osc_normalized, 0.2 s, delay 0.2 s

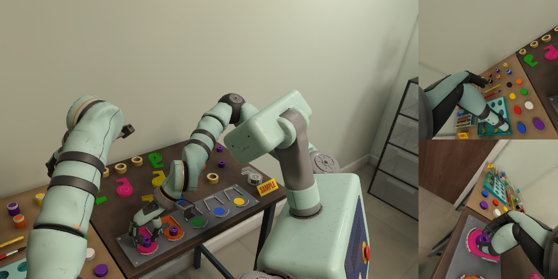R 487 89 36, 0 0 -100, 71 71 0, 17, tips 13 23 104, 18 52 105, 4 52 105. L 576 204 254, 0 0 -100, -100 0 0, 81, tips 13 10 103, 18 -89 104, 3 -90 105. Base. Camera 88 579 689, 38 -78 -49, -88 -47 6

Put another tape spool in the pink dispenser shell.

[0.001, 0.000, 0.005, 0.000, 0.000, 0.000, 0.47, 0.001, -0.013, 0.001, 0.002, 0.012, 0.001, -0.001, 0.011, 0.000, 0.000, 0.000, 0.000, 0.000, 0.000, 0.000, -1.00, 0.000, 0.000, 0.000, 0.000, 0.000, 0.000, 0.000, 0.000, 0.000, 0.000, 0.000, 0.000]
